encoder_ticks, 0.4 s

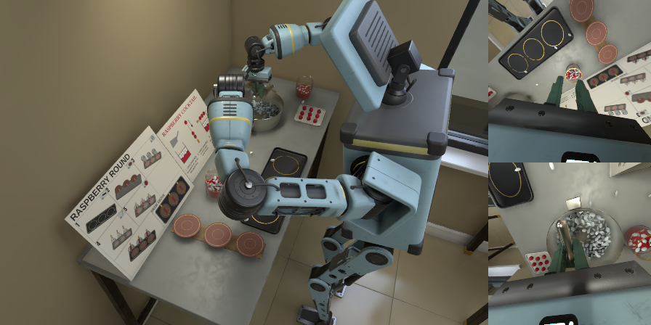R joints 114 37 -109 76 -72 86 -58, 535 -266 1037, -13 4 -99, 99 7 -13, 15. L joints 117 39 -83 102 105 -104 20, 439 182 1188, 0 -1 -100, 71 70 0, 25. Torso joints 497. Base. Camera 81 899 1970, 27 -62 -74, -91 -42 1
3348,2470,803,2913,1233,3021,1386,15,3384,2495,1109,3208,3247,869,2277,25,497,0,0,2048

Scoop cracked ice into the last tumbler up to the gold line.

3319,2499,895,2853,1354,3014,1296,0,3384,2495,1109,3208,3246,869,2277,25,497,0,0,2048
